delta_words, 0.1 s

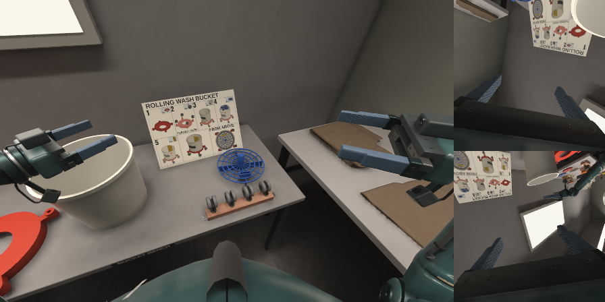R 207 171 238, -89 7 44, -45 -2 -89, 110. L -305 234 326, 56 7 82, -83 4 56, 110. Base. Head 0 42. Camera 629, 0 67 74, 100 0 0

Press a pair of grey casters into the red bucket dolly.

R away 1 tipaway 0 L down 1 away 1 E500500
